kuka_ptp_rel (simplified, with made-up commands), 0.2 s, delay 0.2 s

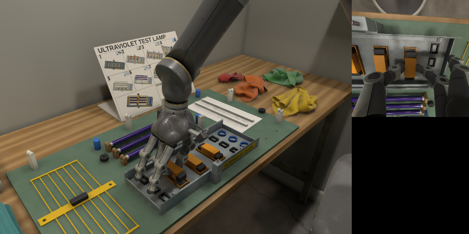R joints 11 30 11 119 -14 36 -85, 527 4 60, 0 5 -100, 19 98 5, 21, tips 0 -24 175, 30 100 175, 0 20 177, -30 95 176. Torso joints 800. Base. Camera 170 484 565, 51 -70 -50, -81 -59 1

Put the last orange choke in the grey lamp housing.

PTP_REL {A1 0.74, A2 0.32, A3 0.36, A4 0.45, A5 0.58, A6 -1.06, A7 -0.41}
GRIP(6.4)
